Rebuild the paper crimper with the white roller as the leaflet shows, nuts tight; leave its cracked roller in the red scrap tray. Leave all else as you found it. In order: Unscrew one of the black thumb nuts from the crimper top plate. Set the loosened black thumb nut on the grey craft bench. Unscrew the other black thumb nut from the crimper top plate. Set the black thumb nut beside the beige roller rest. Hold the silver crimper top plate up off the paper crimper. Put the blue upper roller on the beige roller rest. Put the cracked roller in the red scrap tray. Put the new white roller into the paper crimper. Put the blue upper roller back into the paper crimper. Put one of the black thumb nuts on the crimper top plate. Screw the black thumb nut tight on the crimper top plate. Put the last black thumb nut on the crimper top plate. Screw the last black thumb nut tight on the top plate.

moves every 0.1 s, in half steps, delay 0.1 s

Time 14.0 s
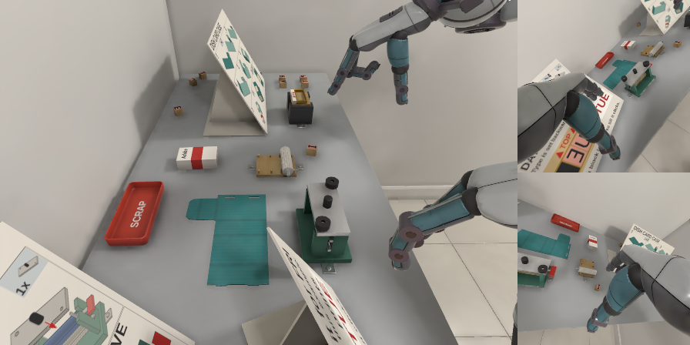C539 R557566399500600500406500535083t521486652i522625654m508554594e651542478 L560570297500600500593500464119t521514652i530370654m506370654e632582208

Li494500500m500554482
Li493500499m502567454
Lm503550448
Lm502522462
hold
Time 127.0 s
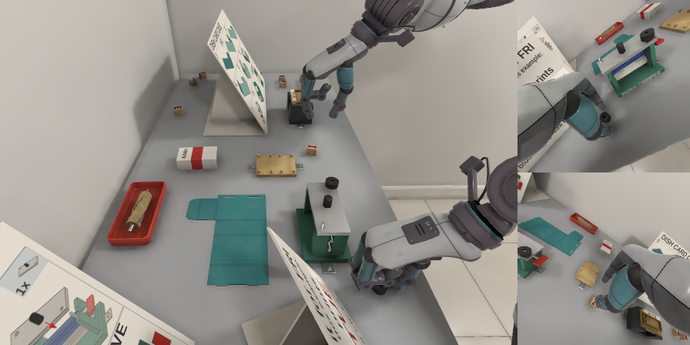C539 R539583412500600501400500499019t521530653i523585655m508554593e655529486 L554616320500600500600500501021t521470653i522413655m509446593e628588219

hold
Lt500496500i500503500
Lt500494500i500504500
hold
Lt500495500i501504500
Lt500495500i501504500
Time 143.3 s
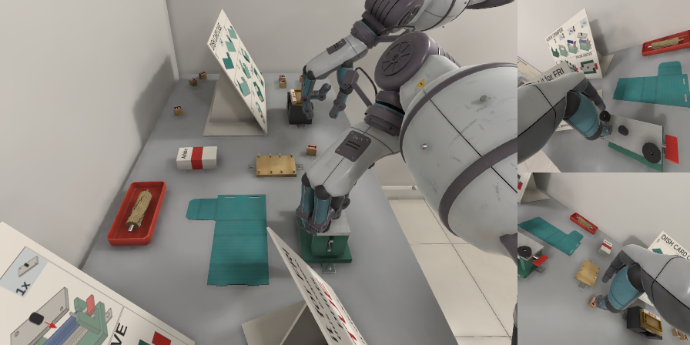C539 R538583412500600501400500499019t521530653i523585655m508554593e655529486 L530595336499600500572500569019t521470653i523415655m509446593e569540242

L500498500502454498500e453402539
L500496500500464498500e468432531
L500496500
L500498500500494498500
L500500500
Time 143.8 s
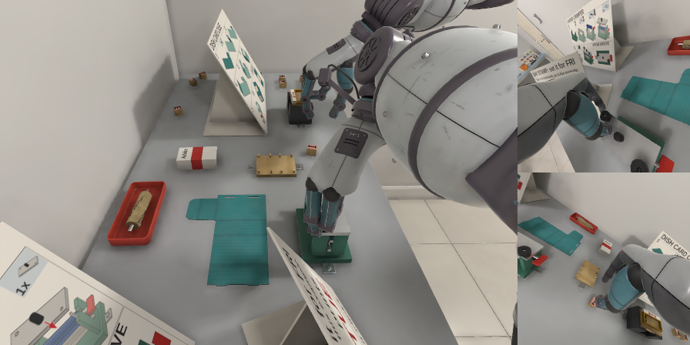C539 R538584412500600501400500499019t521530653i523585655m508554593e655529486 L530594336500600500554500584019t521470653i523415655m509446593e562527248

hold
hold
L498500500t500498500e496486501
L496498501t500495500i500503500e494480503
L496498499t500494500i500504500e496484501
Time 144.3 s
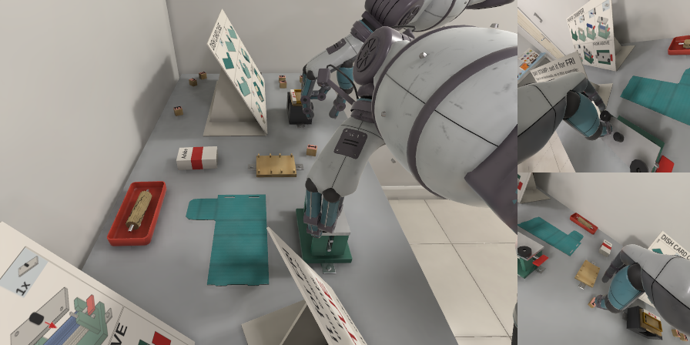C539 R538583412500600501400500499019t521530653i523585655m508554593e655529486 L529594336500600500554500584017t522468653i523415655m509446593e562525248

Lt500495500
Lt500495500i500504500
Lt500495500i501504500
Lt500500499i501504500
Lt500501499i500502500
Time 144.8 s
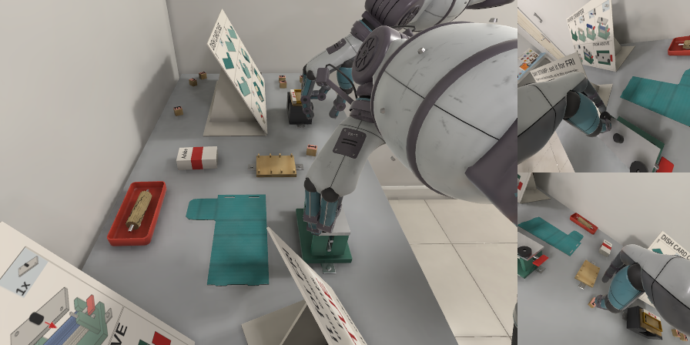C539 R539583412500600501400500499019t521530653i523585655m508554593e655529486 L529594336500600500554500584009t522463653i524421655m509446593e562524248

Lt501490497i501507498m500500499
Lt501481495i502515495m500500496
Lt502474492i503521492
Lm500500496
Lt502477493m500500496
Lm500500496
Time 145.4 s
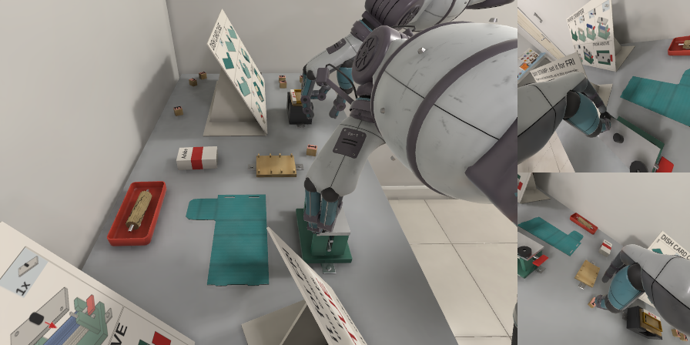C539 R539583412500600501400500499019t521530653i523585655m508554593e655529486 L529594336500600501554499584006t521460653i524423654m509446588e562524248

Lm500500496
L500500500500510500500m500500496e499486496
L500500500500524500500e498466486
L500500500500536500500i504521493m500500496e499456478
L500500498500540500500
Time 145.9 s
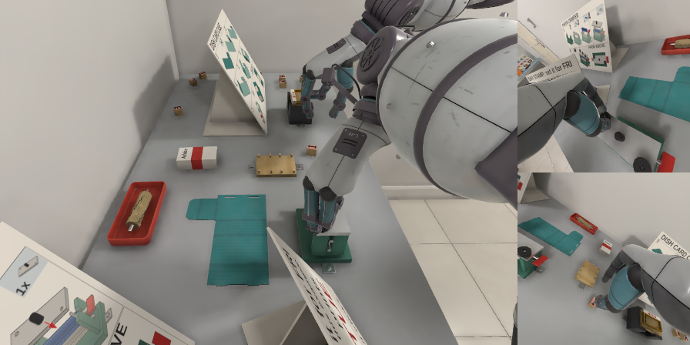C539 R539583412500600501400500499019t521530653i523585655m508554593e655529486 L529594336500600500564499576006t522460653i523422654m509446582e561519246

L500500500500540500500
L500502500500540500500m500499498
L500502500500540502500e511482464
L500500500500542502500
L500500500502542500500
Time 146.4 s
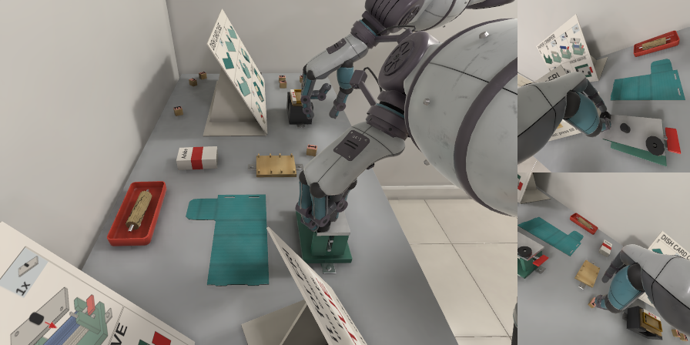C539 R538583412499600501400499499019t521530653i523585655m508554593e655529486 L529594336500600500587500550007t522460653i524422654m509445579e564515238

L500502500502540500500
L500502500502540500500
L500502500500540502500
L500502500500536500500
L500502500502526500500
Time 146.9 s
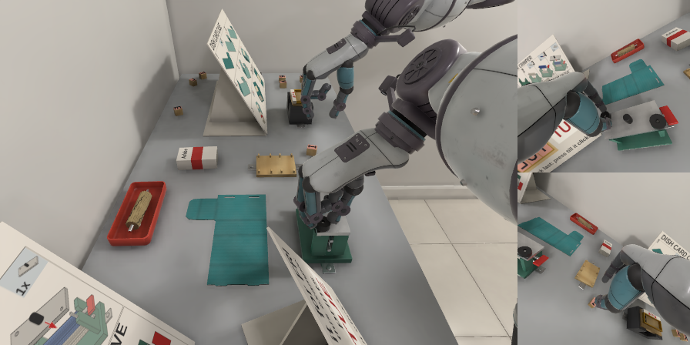C539 R539583412499600501400500499019t521530653i523585655m508554593e655529486 L530594336500600499598500519007t525460653i524421655m509445579e568513229

L500502502502518500500
L500502502502514500500
L500502500500514500500
L499502496500514500500
L499502496502518500500
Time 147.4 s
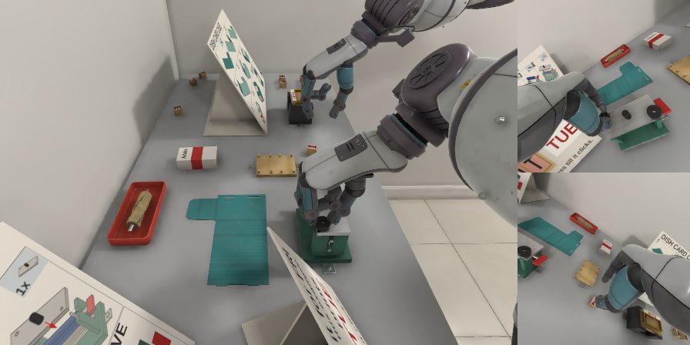C539 R539584412500600501400500499019t521530653i523585655m508554593e656529486 L530594337500600500600500505005t524459653i525423654m509445579e570512225

L497502496502528500500
L497502496500536500500
L497502496500540500500
L497502496500540500500t497480493
L497504496502540500500e520486467
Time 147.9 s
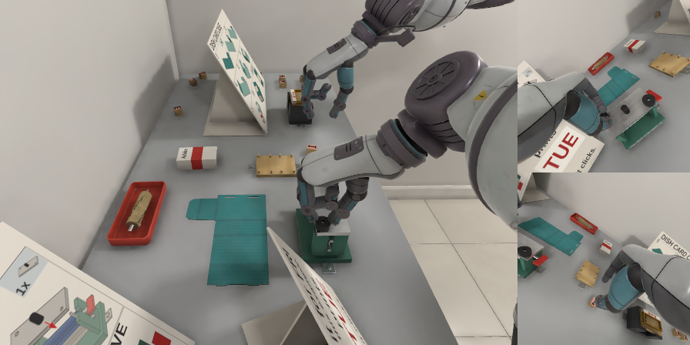C539 R539583412499600501400499499019t521530653i523585655m508554593e656529486 L530594337500600500597500476004t527458653i525424654m509445579e574511218

L497504496502540500500
L497506494500540500500t494487495i501514495
L497510492500540500500t497487495i501512496m500500501
L497510492500540498500t497486495i502513495
L497510492500540498500e512484482
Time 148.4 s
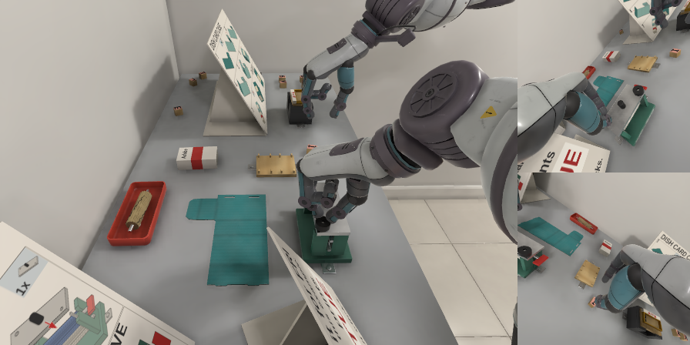C539 R539583412499600501400499499019t521530653i523585655m508554593e655529486 L530593337500600500583500444000t529452651i525429653m509445579e577508213

L497510494500540498500t495485494i502515494e507480489
L497510494500540500500
L495510495500540500500
L493510495500532500500
hold
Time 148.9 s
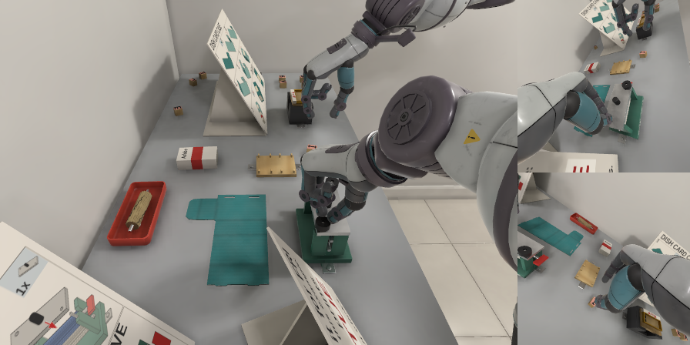C539 R539583412499600501400499499019t521530653i523585655m508554593e655529486 L530593337500600501560501420000t530451651i525431652m509445579e578504211

L493510493
hold
L493510493498500498500
hold
hold
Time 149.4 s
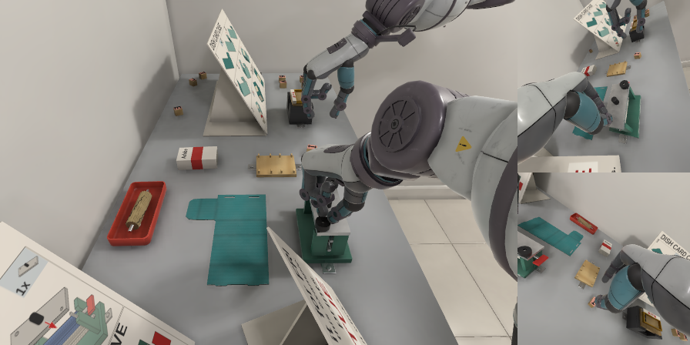C539 R539583412499600501400499499019t521530653i523585655m508554593e655529486 L530593337500600501558500418000t530451651i525432652m509445579e578503211

L498502498500500500500
hold
hold
hold
L500500500500500500500
hold
